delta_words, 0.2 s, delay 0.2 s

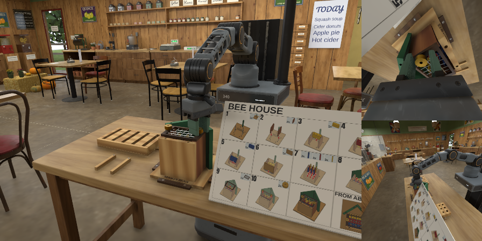R 51 295 757, 0 100 0, -78 0 -62, 33. Base. Camera 468, -1 33 94, 100 3 0

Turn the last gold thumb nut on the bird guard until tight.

R right 0 ccw 49
